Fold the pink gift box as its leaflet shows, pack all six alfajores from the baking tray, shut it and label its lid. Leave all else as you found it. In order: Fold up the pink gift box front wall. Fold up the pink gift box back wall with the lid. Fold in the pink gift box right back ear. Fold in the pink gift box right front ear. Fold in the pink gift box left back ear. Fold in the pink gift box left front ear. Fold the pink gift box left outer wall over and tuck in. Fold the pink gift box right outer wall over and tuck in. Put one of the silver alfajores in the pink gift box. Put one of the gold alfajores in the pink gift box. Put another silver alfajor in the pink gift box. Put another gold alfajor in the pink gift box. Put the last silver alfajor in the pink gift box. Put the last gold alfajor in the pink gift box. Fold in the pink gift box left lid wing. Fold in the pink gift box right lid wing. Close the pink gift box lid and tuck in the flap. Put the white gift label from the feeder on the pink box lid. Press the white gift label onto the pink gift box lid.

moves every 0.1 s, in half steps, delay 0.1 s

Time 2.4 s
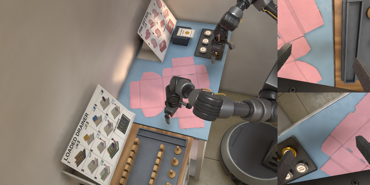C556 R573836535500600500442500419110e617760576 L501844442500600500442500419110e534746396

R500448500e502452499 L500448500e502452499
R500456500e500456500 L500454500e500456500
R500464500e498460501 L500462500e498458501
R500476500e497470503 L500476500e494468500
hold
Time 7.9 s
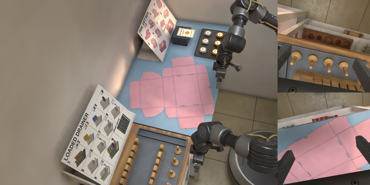C556 R567824482500600500469500405110e595746535 L526832372500600500469500405110e571732338

hold
R483506520500526500460e509488504 L500500500500500500460
R460516544499556498460e515476506 L500500500500500500460
R438524567497584497460e519474507 L500500502500500500460
R423528584495602497460e507496512 L500500502500500500460
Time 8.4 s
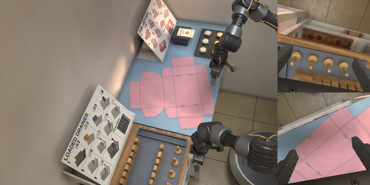C556 R559827489501600499439500421082e598743536 L526832372500600500469500405092e571732338

R418532591493608496460e495532528 L500500500500500500460
R415538592491610496460e485556535 L500498500500500500460
R417546595486610497460 L500500500500500500460
R416550597481612501461 L500500502500500500460
R418554597480610505500 L502500500500500500466
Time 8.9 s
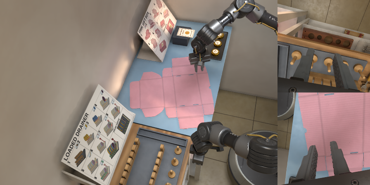C556 R538837512499599487400500505010e595756545 L526832372500600500469500405020e571732338

R418556599479610509500
R418560599478608515500
R420564597478608521500
R424568598481606526500
R425570601484606533500
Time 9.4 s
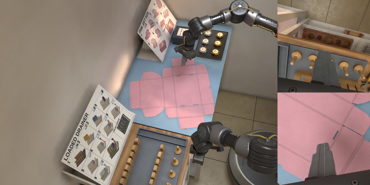C556 R518851535474595481440499580000e597773556 L526832372500600500469500405000e571732338

R426572599490606539500
R431574596496604542500
R443564581501588537500
R456552561503568530500
R473528532503540519500
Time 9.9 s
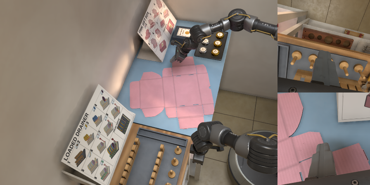C556 R501868558442580513520499598000e601795563 L526832373500600500469500405000e571732338

R491510512
hold
hold
hold
hold
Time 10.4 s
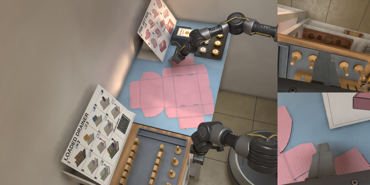C556 R499871561439577520532500595000e600800561 L526832372500600500469500405000e571732338

hold
R499500498
hold
hold
R500500498
hold
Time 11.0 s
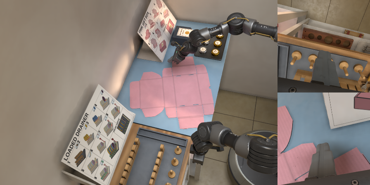C556 R499871560439577520531500595000e599800561 L526832372500600500469500405000e571732338

hold
R500500500
L499498496
L497496489500502502500
L497494481501502504500
L495490472503502505500
